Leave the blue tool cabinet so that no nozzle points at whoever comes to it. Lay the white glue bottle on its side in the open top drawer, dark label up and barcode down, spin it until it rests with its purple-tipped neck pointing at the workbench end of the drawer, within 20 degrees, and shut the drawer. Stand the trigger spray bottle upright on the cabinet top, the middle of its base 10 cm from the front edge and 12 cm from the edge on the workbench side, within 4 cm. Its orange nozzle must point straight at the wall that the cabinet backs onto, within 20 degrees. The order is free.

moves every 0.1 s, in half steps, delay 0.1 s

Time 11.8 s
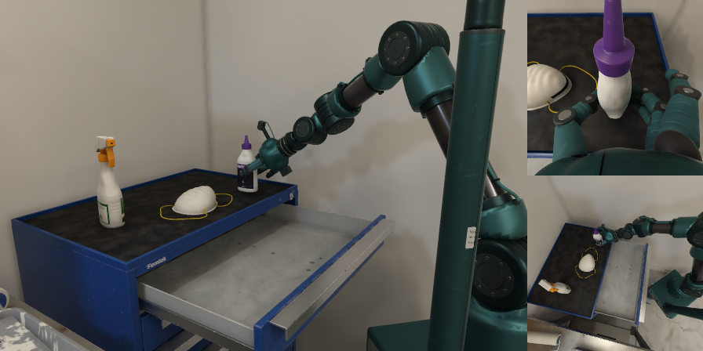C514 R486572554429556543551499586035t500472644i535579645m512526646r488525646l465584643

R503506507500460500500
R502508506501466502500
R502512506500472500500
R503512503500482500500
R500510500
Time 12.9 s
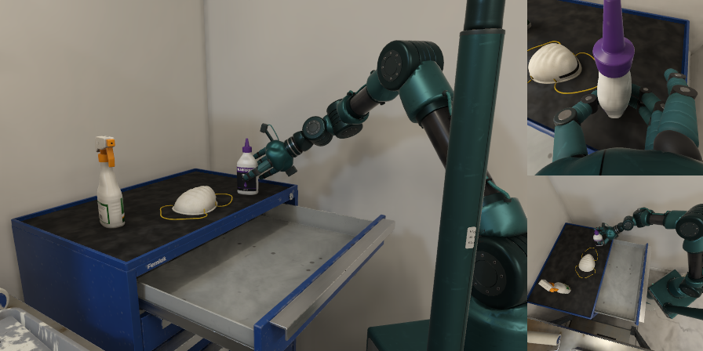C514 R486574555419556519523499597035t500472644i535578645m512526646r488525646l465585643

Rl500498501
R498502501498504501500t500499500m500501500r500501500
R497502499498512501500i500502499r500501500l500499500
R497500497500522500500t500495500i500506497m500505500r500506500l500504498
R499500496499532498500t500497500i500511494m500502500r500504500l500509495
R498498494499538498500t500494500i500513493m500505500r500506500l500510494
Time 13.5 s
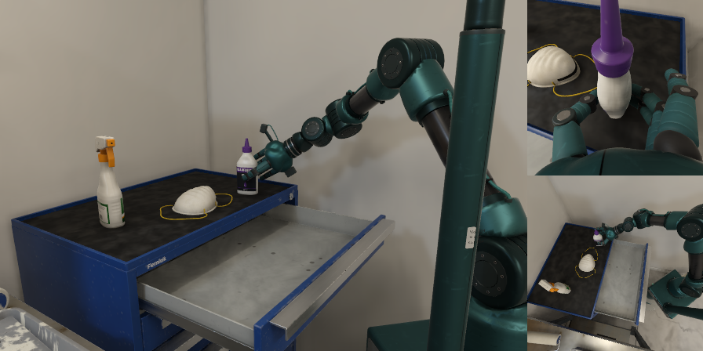C514 R486574555421556525530500595041t500469644i535579645m512529646r488528647l465583643

R498498494500540500500t500493500i500513491m500506500r500507500l500511492
R498498494502542499500t500490500i500512491m500510500r500509500
R499500496502542499500t500488500i500510492m500512500r500511500l500505496
R496498495502542499500t500488500i500508494m500511500r500510500l500504496
R496502495499542498500t500499500i500505496m500499500r500499500l500504496
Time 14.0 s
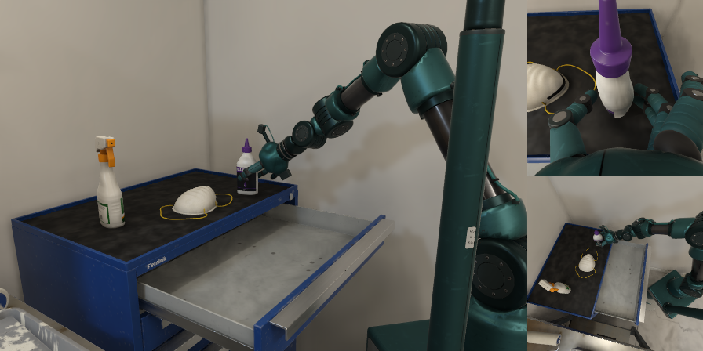C514 R486574554433556549559500581060t500460644i535597633m512539647r488539647l465597634

R496500495499542498500t500498500i500503498m500499500r500499500l500504497
R496500495502542499500t500497500m500502500r500502500
R495500498502540499500t500494500m500507500r500507500
R494500496502540499500t500494500l500504496
R495500498500542500500l500504496
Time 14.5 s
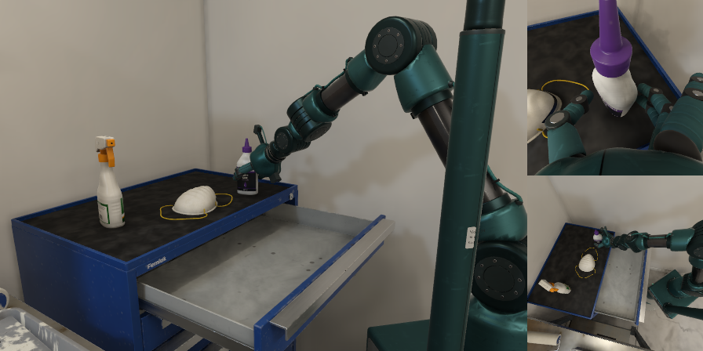C514 R485574554453556568583500556071t500455644i535603629m512544647r488544647l465598633

R495500498500542500500
R495500498499542498500l500502498
R493500498501542497500
R493500498502542499500
R494502500502542499500l500502498
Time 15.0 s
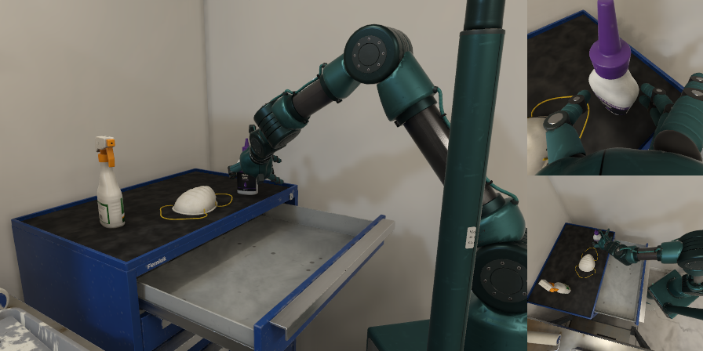C514 R485574553479556580597500525079t500451644i535603629m512548647r488548647l465597634

R494500500500542500500
R494502500500542500500r500499500
R494500500500542500500l500504497
R494502500501540497500
R494502500501540497500
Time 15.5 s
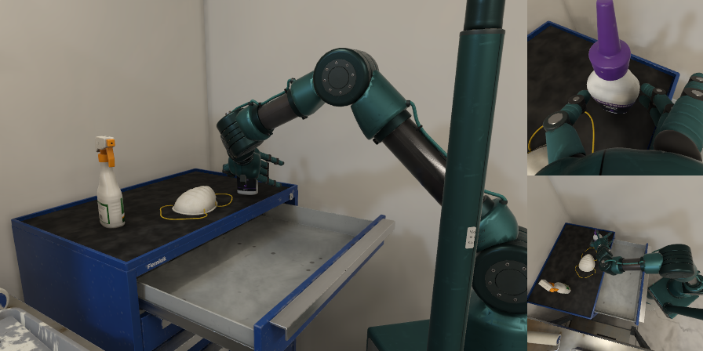C514 R484574553507556582600500491079t500451644i535603629m512548647r488548647l465595635

R496502500500536500500t500501500m500498500r500499500l500505495
R496500501500530500500t500505500m500495500r500495500l500504496
R498500501500520500500t500508500m500491500r500492500
R497502499502510499500t500511500m500489500r500489500
R500500500502504499500t500510500m500488500r500488500
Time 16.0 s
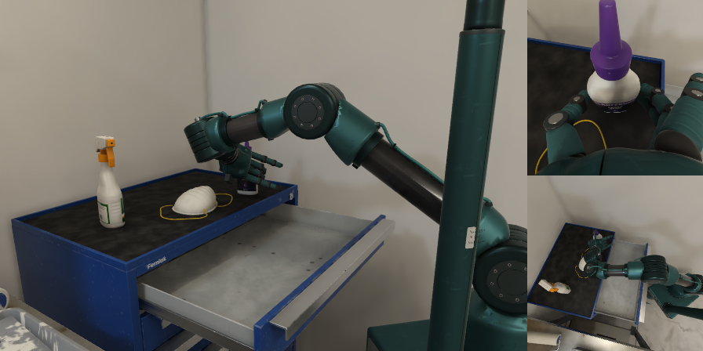C514 R483574553529556577593500464072t500453644i535603629m512544647r488544647l465599633

Rt500508500m500488500r500488500
Rt500500501m500499500r500499500
Rt500512499i500498501m500492499r500492499l500502498
Rt500525495i500495504m500484496r500484496l500499500
Rt500534491i500494505m500476494r500476494l500496503
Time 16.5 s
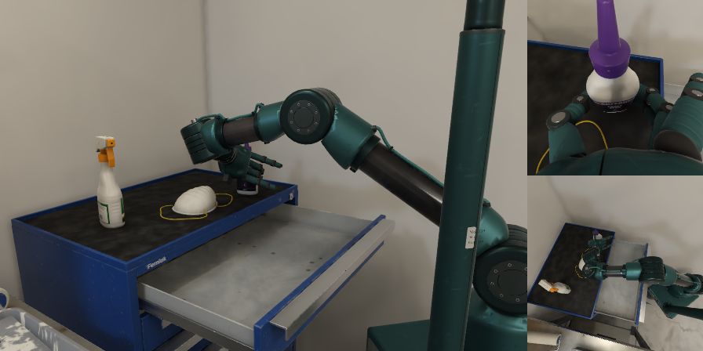C514 R483574553531556577593500463061t500457645i535602630m512537647r488536647l465598633

Rt500532491i500494505l500495504
Rt500533491i500494505m500474494r500474494l500496503
Ri500494505m500474493l500498502
Ri500493505l500498501
Ri500493504l500498501
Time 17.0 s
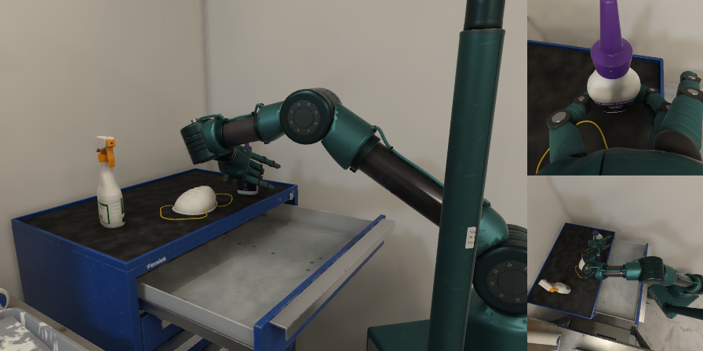C514 R483574553531556577593500463058t500460644i535594636m512536647r488536647l465591639

Ri500496502
R502498499499498498500i500496502
R502494499499496496500i500494503
R504486499496490491500
R505476496492484486500i500494503
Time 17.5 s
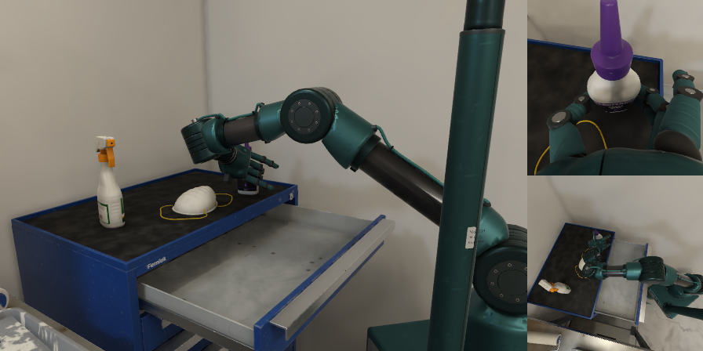C514 R484574553531556577593499464058t500460644i535586641m512536647r488536647l465585643

R510468492490478480500i500495502
R513466489488474479500
R518470485487472477500
R521478477486472475500
R524488469485472474500
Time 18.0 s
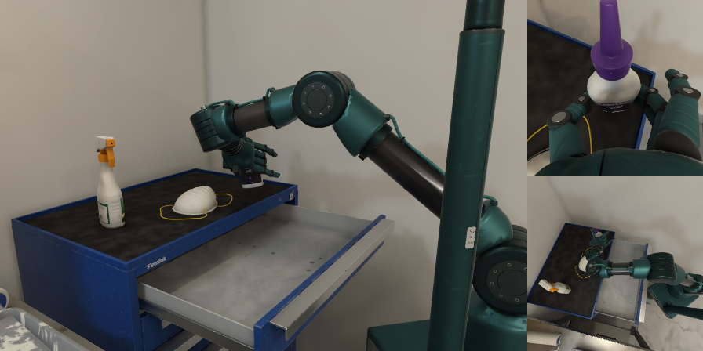C514 R486567551525558577597481482058t500460644i535578645m512536647r488536647l465584643

R529496463485472474500
R532502460485470474500
R532506460486470475500
R533504459486472475500
R533504459485472474500
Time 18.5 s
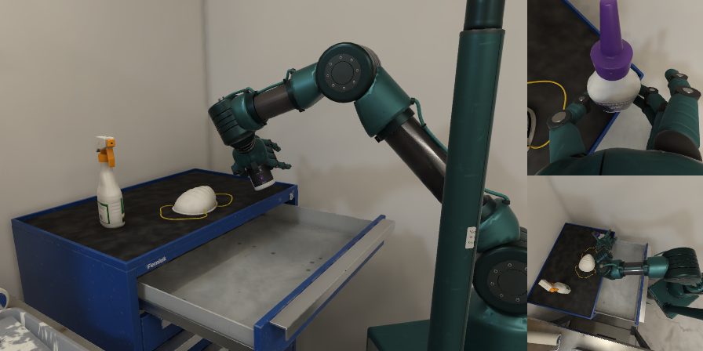C514 R492567544520561576592461507058t500460644i535578645m512536647r488536647l465584643

R532504460485472474500
R532504460485472474500
R532504460486472475500
R533504459486472475500
R533506459483470474500
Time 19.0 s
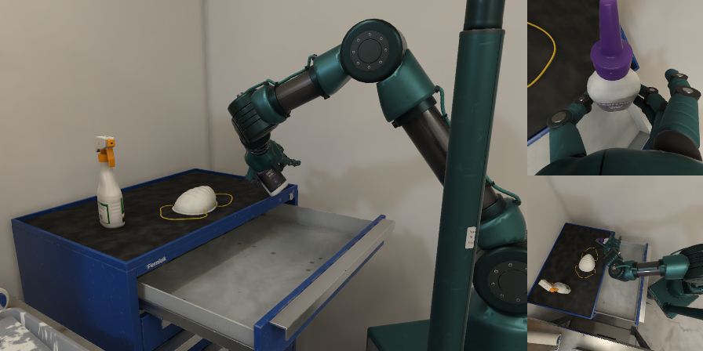C514 R500568533516566573574443535058t500460644i535578645m512536647r488536647l465584643

R532506460485472474500
R532504460485472474500
R530504460486472475500
R532504460486470475500
R532504460485470474500
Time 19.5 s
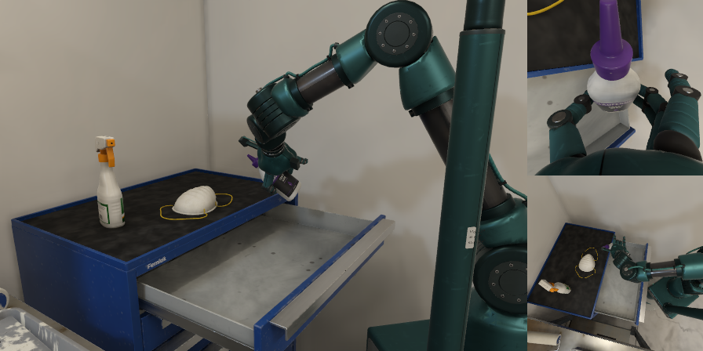C514 R508570523514572568549435558058t500460644i535578645m512536647r488536647l465584643

R532504460485472474500
R532504460485472474500
R529506463486472475500
R524512467486472475500
R517518472485472474500
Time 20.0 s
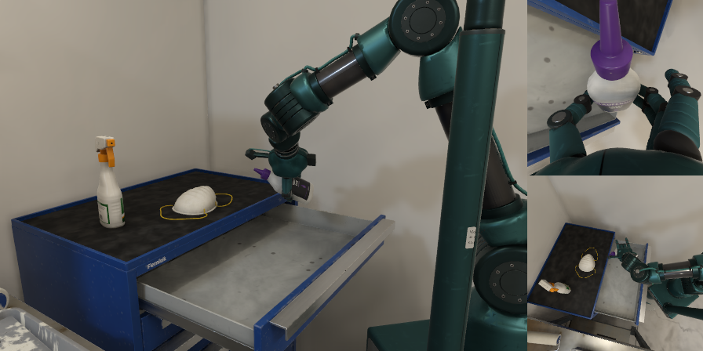C514 R516571513513576563517435574058t500460644i535578645m512536647r488536647l465585643

R512526476485472474500
R507530480485472474500
R506534483485472474500
R504534483485472474500
R502534484486470475500
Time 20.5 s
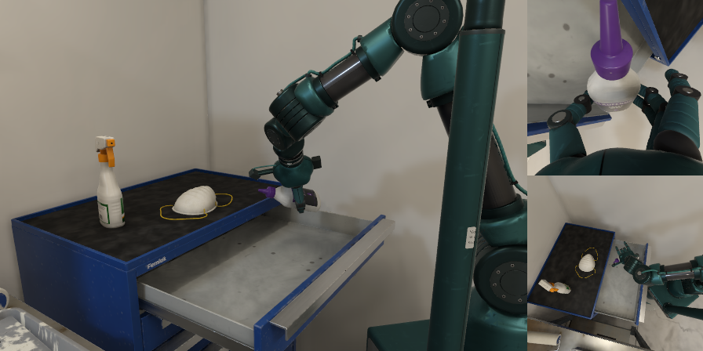C514 R519578507517580557485445582058t500460644i535578645m512536647r488536647l465584643

R500534485486470475500
R502534484486472475500
R502536484485472474500
R504534483485472474500
R502534484485472474500
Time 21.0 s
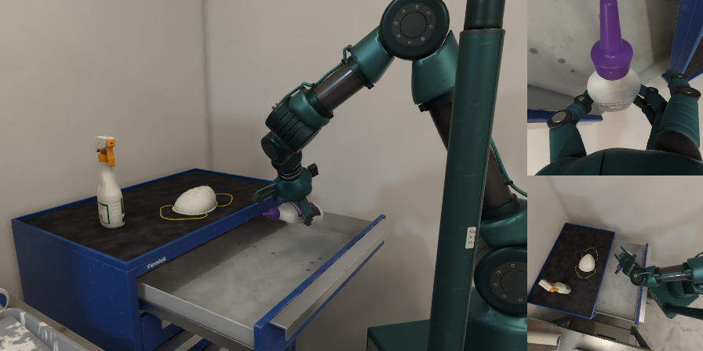C514 R520587503521583552453461580058t500460644i535578645m512536647r488536647l465585643

R502534484486472475500
R502536484486470475500
R502536484486470475500
R502536484486472475500
R503538486487476477500
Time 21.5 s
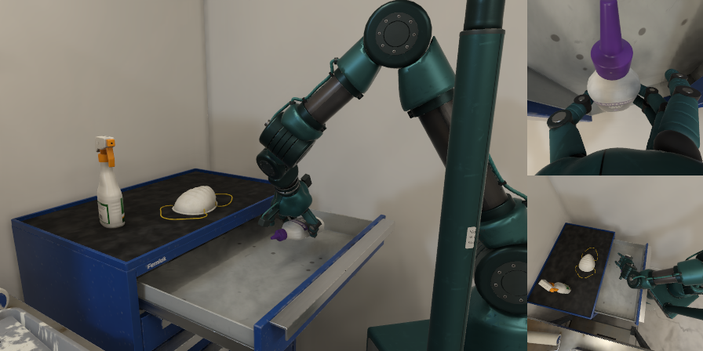C514 R521596499527583548429483568058t500460644i535578645m512536647r488536647l465585643

R502540489490480480500
R501540491492484486500
R500534496
R501526497
R500516500500500500500
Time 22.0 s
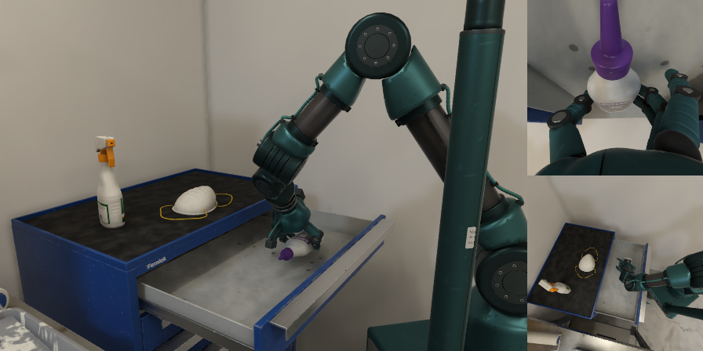C514 R521606497531583546417500556058t500460644i535578645m512536647r488536647l465585643

hold
R500500500
hold
hold
R500502500
R500506500
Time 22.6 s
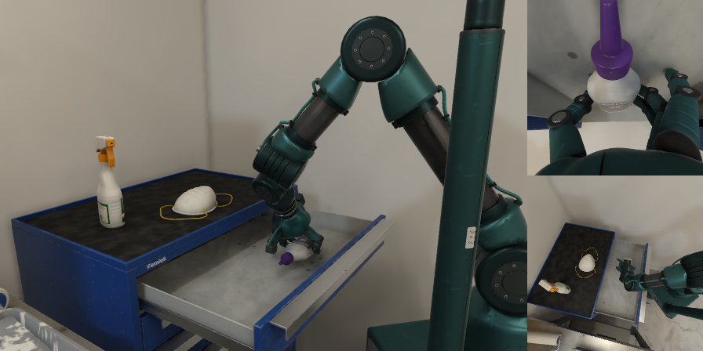C514 R521608497531583546417500556058t500460644i535578645m512536647r488536647l465585643

R500510500
R500510500
R500498500
hold
hold
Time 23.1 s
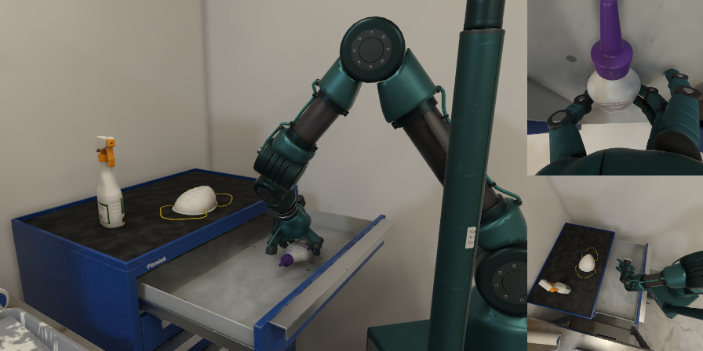C514 R521609497530583547417499556058t500460644i535578644m512536647r488536647l465585643

hold
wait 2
R499500498499500498500t500526494m500478495r500479495l500504498
R500502500t500510499m500492499r500492499l500501499
Rt500499500m500501500r500501500l500499500
R500500500l500499501
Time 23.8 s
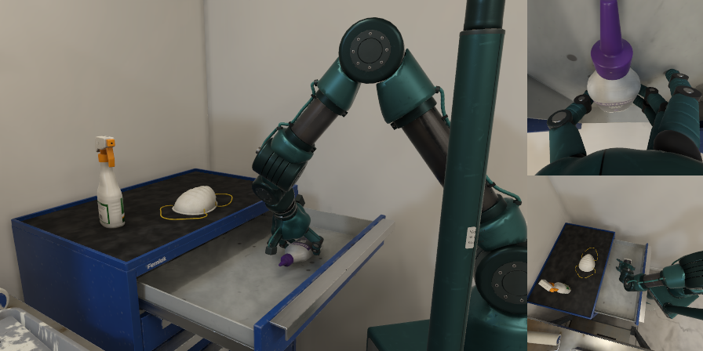C514 R521609497532583546417500556058t500460644i535579644m512536647r488536647l465586642

R499488498500500500500t500499500
R499472496499504503500m500500499r500501500
R497450493500508506500t500498500i500504498m500503500r500503500l500502499
R500436489499514509500i500508496m500503500l500505497
R511434485499518513500i500513493r500503500l500509494
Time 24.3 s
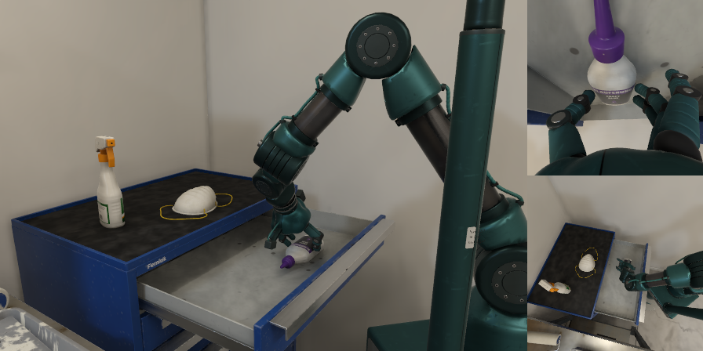C514 R521604496531584546419498558062t500458644i535579644m512538646r488538647l465585642

R526442483498524518500t500499500i500513492l500510493
R535450480499528520500i500512492l500506495
R541456478498530522500i500510493l500509493
R541460480498530522500i500508495l500507494
R540464482497528520500i500506495l500509492
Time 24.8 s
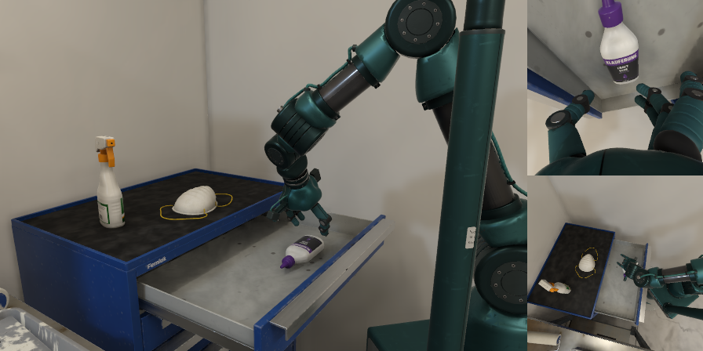C514 R527590491526588539433487573065t500457644i535596634m512541647r488540647l465594636

R529474486500520515500
R520482490499514509500i500502498l500504496
R511490496i500502498l500503498
hold
R500500500500500500500l500504496
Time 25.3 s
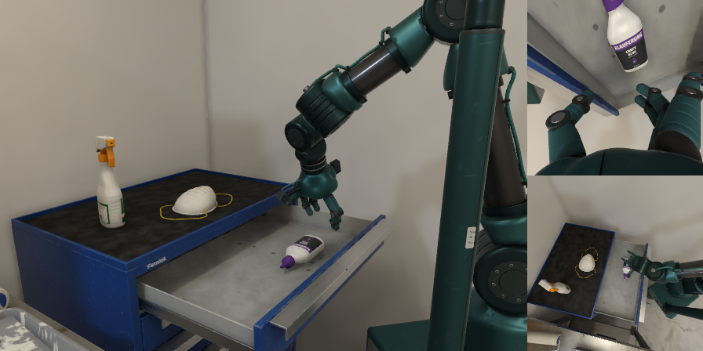C514 R534584488522591535448481583065t500457644i535599632m512541647r488540647l465599632

hold
Ri500503498l500502498
R504500500499502503500t500504500i500505496m500497500r500497500
R511500502499506503500t500507500m500493500r500493500
R524500506498514505500t500510500m500490500r500490500
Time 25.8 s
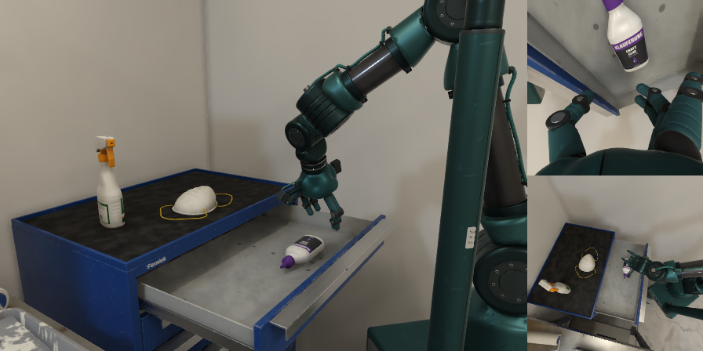C514 R534584488521591534448481583065t500457644i535600632m512541647r488540647l465603629

R537502511499522509500t500512500m500488500r500488500
R552502516498530511500t500512500m500488500r500488500
R563502518497534514500t500511500m500495500r500495500
R569502518495538515500t500505500m500495500r500495500
R569500518496538517500t500505500m500497500r500497500
